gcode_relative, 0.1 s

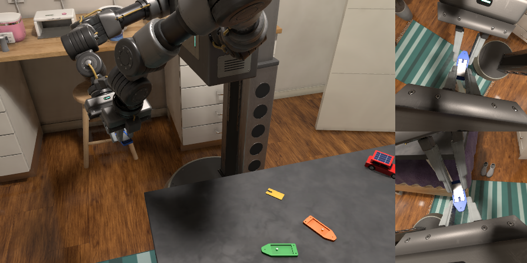R 433 234 35, -14 69 -71, 98 21 1, 27. L 425 270 62, 8 -41 -91, -98 -21 1, 19. Camera 519 1010 596, -31 -75 -59, -92 38 0

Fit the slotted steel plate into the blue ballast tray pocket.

T1 G91 G1 X0.0 Y0.0 Z0.0 A0.0 B0.0 C0.0 S22.0
T2 G91 G1 X0.0 Y0.0 Z0.0 A0.0 B0.0 C0.0 S42.1
